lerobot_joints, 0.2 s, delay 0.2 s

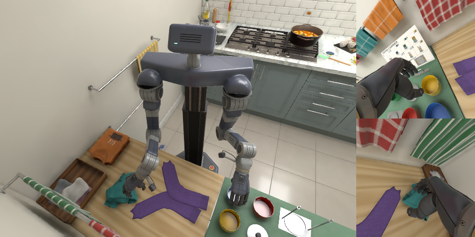R joints 4 18 -20 99 -29 -101 61, 480 -217 956, 0 -1 -100, 58 -82 1, 55, tips 15 12 125, 21 82 125, 4 82 125, -13 83 122, -27 85 109. L joints 19 -1 1 125 18 -79 -20, 427 260 1001, 18 -3 -98, -98 8 -18, 47, tips 15 -16 125, 21 -78 125, 4 -78 125, -13 -78 122, -28 -80 109. Torso joints 682. Base. Camera 754 116 1899, -64 -18 -75, -20 98 -6
{"right_j1.pos": 3.9, "right_j2.pos": 17.9, "right_j3.pos": -19.5, "right_j4.pos": 99.4, "right_j5.pos": -29.3, "right_j6.pos": -100.9, "right_j7.pos": 60.5, "right_grip.pos": 57, "right_thumb_x.pos": 14.9, "right_thumb_y.pos": 11.9, "right_thumb_z.pos": 124.5, "right_index_x.pos": 21.2, "right_index_y.pos": 81.9, "right_index_z.pos": 125.1, "right_middle_x.pos": 3.9, "right_middle_y.pos": 81.9, "right_middle_z.pos": 125.3, "right_ring_x.pos": -12.7, "right_ring_y.pos": 82.7, "right_ring_z.pos": 121.9, "right_little_x.pos": -27.3, "right_little_y.pos": 85.0, "right_little_z.pos": 109.2, "left_j1.pos": 18.8, "left_j2.pos": -1.3, "left_j3.pos": 0.6, "left_j4.pos": 125.1, "left_j5.pos": 18.1, "left_j6.pos": -79.4, "left_j7.pos": -19.9, "left_grip.pos": 49, "left_thumb_x.pos": 14.8, "left_thumb_y.pos": -15.5, "left_thumb_z.pos": 124.7, "left_index_x.pos": 21.1, "left_index_y.pos": -77.7, "left_index_z.pos": 125.5, "left_middle_x.pos": 4.3, "left_middle_y.pos": -77.8, "left_middle_z.pos": 125.4, "left_ring_x.pos": -12.7, "left_ring_y.pos": -78.2, "left_ring_z.pos": 121.8, "left_little_x.pos": -27.7, "left_little_y.pos": -80.3, "left_little_z.pos": 109.0, "t1.pos": 681.7, "forward.pos": 0.0, "left.pos": 0.0, "turn_left.pos": 0.0}

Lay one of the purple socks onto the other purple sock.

{"right_j1.pos": 3.6, "right_j2.pos": 18.1, "right_j3.pos": -19.7, "right_j4.pos": 99.3, "right_j5.pos": -29.5, "right_j6.pos": -101.2, "right_j7.pos": 60.9, "right_grip.pos": 58, "right_thumb_x.pos": 15.0, "right_thumb_y.pos": 11.3, "right_thumb_z.pos": 124.5, "right_index_x.pos": 21.2, "right_index_y.pos": 82.1, "right_index_z.pos": 125.1, "right_middle_x.pos": 3.8, "right_middle_y.pos": 82.3, "right_middle_z.pos": 125.2, "right_ring_x.pos": -12.8, "right_ring_y.pos": 82.5, "right_ring_z.pos": 121.9, "right_little_x.pos": -27.3, "right_little_y.pos": 85.5, "right_little_z.pos": 109.1, "left_j1.pos": 19.1, "left_j2.pos": -1.1, "left_j3.pos": 1.0, "left_j4.pos": 124.8, "left_j5.pos": 18.6, "left_j6.pos": -79.5, "left_j7.pos": -20.5, "left_grip.pos": 49, "left_thumb_x.pos": 14.8, "left_thumb_y.pos": -14.8, "left_thumb_z.pos": 124.5, "left_index_x.pos": 21.1, "left_index_y.pos": -78.0, "left_index_z.pos": 125.3, "left_middle_x.pos": 4.3, "left_middle_y.pos": -77.9, "left_middle_z.pos": 125.3, "left_ring_x.pos": -12.3, "left_ring_y.pos": -77.6, "left_ring_z.pos": 121.2, "left_little_x.pos": -28.3, "left_little_y.pos": -79.7, "left_little_z.pos": 109.5, "t1.pos": 681.7, "forward.pos": -1.6, "left.pos": 2.3, "turn_left.pos": 0.6}
